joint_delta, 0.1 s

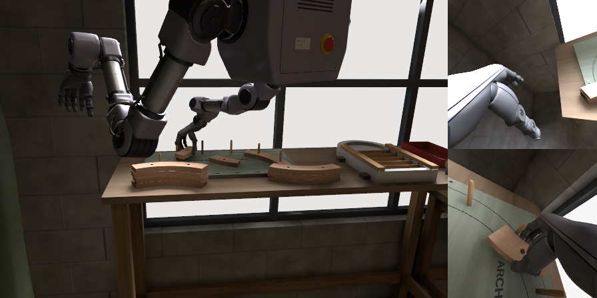R joints 41 -7 42 16 -52 -37, 668 -142 38, 0 0 -100, 83 55 0, 44, tips 15 14 125, 23 73 125, 5 73 125, -13 73 121, -33 70 110. L joints 23 15 117 15 -102 7, 529 328 291, 0 0 -100, -100 0 0, 96, tips 15 12 123, 26 -105 124, 5 -106 125, -16 -106 122, -40 -102 103. Torso joints 779. Base. Camera -592 664 493, 74 -60 -29, -63 -78 1

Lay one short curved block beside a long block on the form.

R459499665481377527485t501521496i499487498m500493499r500498500l500499500 B500500500
